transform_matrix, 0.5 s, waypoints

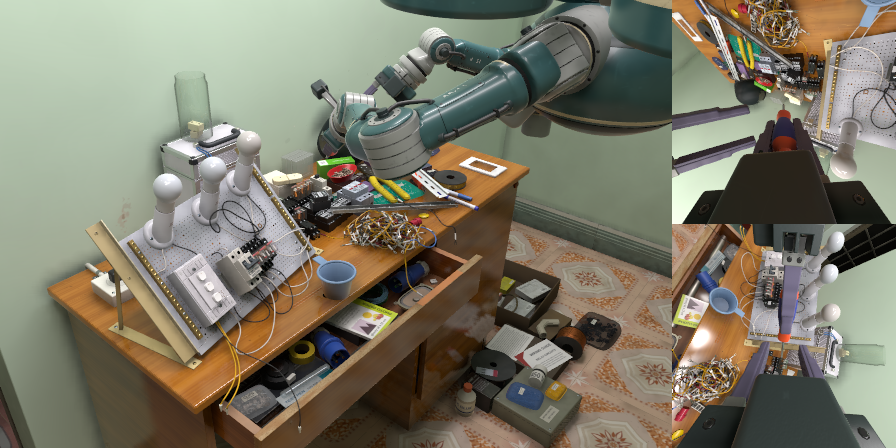R 441 99 428, 44 57 -69, 75 19 63, 42. L 446 156 406, 64 -48 -60, 18 85 -49, 25. Camera -317 1025 909, 56 -65 -51, -75 -66 0
right matrix: -0.493 0.752 0.437 0.441 0.797 0.189 0.573 0.099 0.348 0.631 -0.693 0.428; gripper: 0.042
left matrix: -0.749 0.185 0.637 0.446 -0.198 0.855 -0.480 0.156 -0.633 -0.485 -0.603 0.406; gripper: 0.025

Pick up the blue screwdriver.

right matrix: -0.493 0.754 0.435 0.440 0.797 0.190 0.574 0.096 0.350 0.629 -0.694 0.431
left matrix: -0.748 0.185 0.638 0.446 -0.198 0.855 -0.480 0.155 -0.634 -0.485 -0.602 0.407; gripper: 0.000
